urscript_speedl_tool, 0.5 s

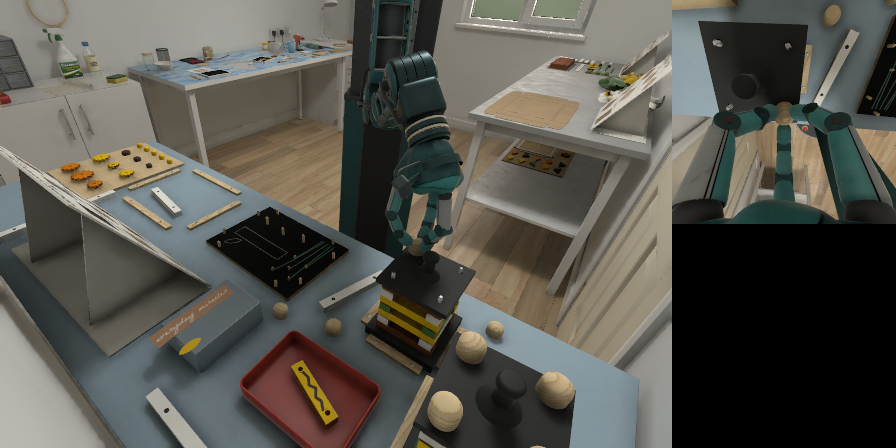R 145 342 444, 2 99 -11, -41 11 90, 18, tips 0 -17 153, 14 8 153, -15 9 154. Base. Camera 501, 2 58 81, 100 -3 0

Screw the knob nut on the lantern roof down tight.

speedl(in_tool([0.001, 0.000, -0.018, 0.00, 0.01, -1.14]), a=5)
rq_move(224)
set_thumb([0.000, -0.005, 0.002])
set_index([0.012, 0.007, 0.001])
set_middle([-0.020, 0.012, 0.005])
set_base([0.000, 0.000, 0.000])
